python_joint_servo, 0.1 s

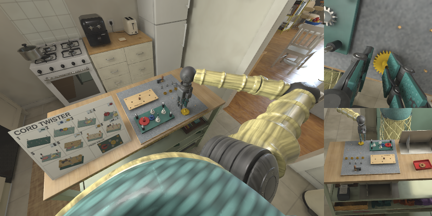R joints 143 97 31 132 -98 -89 42, 469 -474 997, 0 2 -100, -8 -100 -2, 28. Torso joints 749. Base. Head -36 50. Camera 112 -48 1594, 52 -38 -76, -59 -81 0
arm.servo_j([2.490, 1.700, 0.549, 2.297, -1.707, -1.549, 0.737])
arm.gripper.move(0.028)
torso.move(0.749)
base.move(0.000, 0.000, 0.000)
head.move(-0.629, 0.868)

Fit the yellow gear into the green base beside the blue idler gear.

arm.servo_j([2.389, 1.780, 0.651, 2.301, -1.752, -1.591, 0.677])
